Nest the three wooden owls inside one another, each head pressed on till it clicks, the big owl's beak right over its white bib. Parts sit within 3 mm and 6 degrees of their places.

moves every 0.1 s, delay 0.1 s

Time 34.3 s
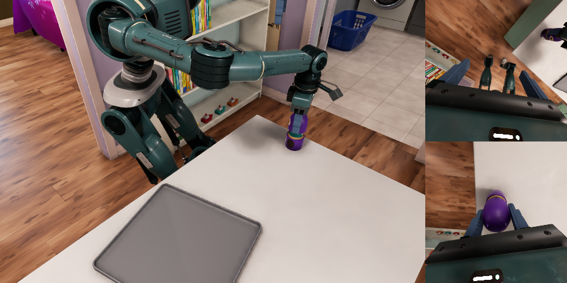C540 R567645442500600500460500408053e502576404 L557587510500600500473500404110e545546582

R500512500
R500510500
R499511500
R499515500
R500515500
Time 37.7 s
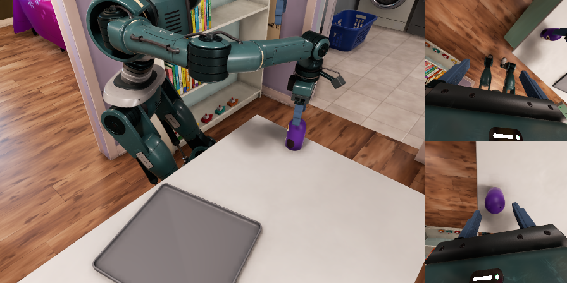C540 R564631440501600500460500409069e499568400 L557587510500600500473500404110e545546582

R477483487
R480490489
R486495492
R492497495
R497499498
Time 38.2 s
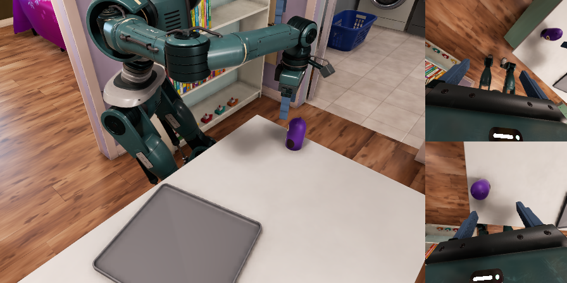C540 R554624435500600500460500408085e490566393 L557587510500600500473500404110e545546582

hold
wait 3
R500501500
hold
hold
hold
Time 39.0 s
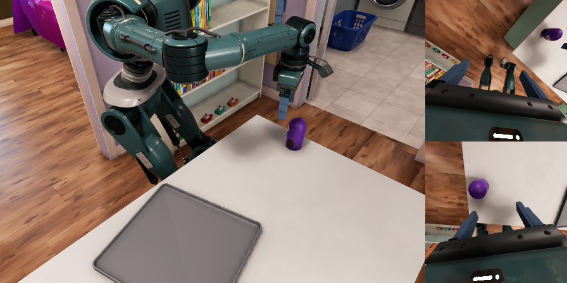C540 R554624434500600500460500409085e490566393 L557587510500600500473500404110e545546582

hold
hold
hold
hold
hold
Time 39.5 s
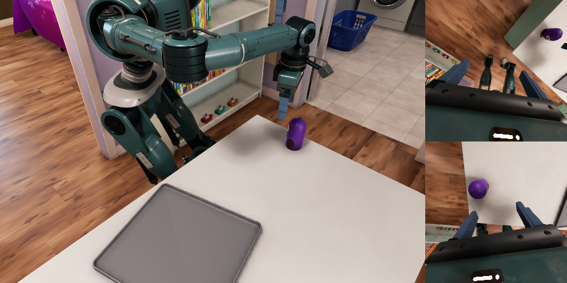C540 R554624434500600500460500409085e490566393 L557587510500600500473500404110e545546582

hold
hold
hold
hold
hold
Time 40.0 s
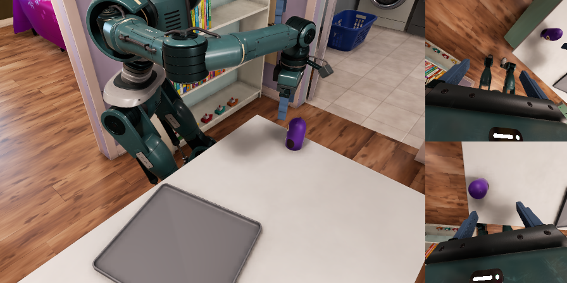C540 R554624434500600500460500409085e490566393 L557587510500600500473500404110e545546582

done
